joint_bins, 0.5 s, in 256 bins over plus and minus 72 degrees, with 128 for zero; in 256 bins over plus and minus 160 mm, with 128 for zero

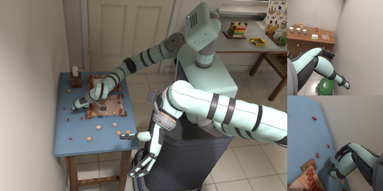R joints 51 26 -45 92 42 -105 70, 571 -122 52, 6 -36 -93, 98 18 0, 11, tips 14 23 91, 14 56 91, 6 37 62. L joints 40 139 -8 127 -116 88 -40, 425 412 478, 83 -2 -55, 16 -95 28, 81, tips 13 10 103, 18 -89 104, 3 -89 105. Torso joints 216. Base. Camera 512 722 1023, -22 -67 -71, -98 17 13

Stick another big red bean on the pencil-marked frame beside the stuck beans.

140 113 134 90 123 141 145 35 128 128 128 128 128 128 128 128 128 128 128 128 128 128 128 128 255 128 128 128 128 128 128 128 128 128 128 128 128 128
